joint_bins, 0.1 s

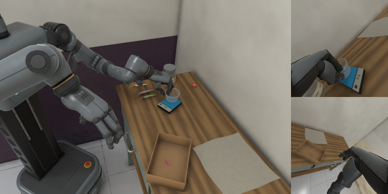R joints 89 71 -59 103 -102 83 -128, 560 -117 1094, 0 0 -100, 100 0 0, 96, tips 17 -13 122, 29 106 123, 6 107 125, -18 107 121. L joints 5 37 -11 117 -3 -81 55, 569 367 864, 20 14 -97, -83 -50 -25, 1, tips 17 -36 124, 24 -52 125, 6 -54 125, -14 -43 56. Torso joints 581. Camera 847 -404 1544, -34 67 -66, 89 46 1

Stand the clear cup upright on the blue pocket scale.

128 128 128 128 128 128 128 255 128 128 128 128 128 128 128 128 128 128 128 128 128 127 128 127 128 128 129 1 128 128 128 128 128 128 128 128 128 128 128 128 128
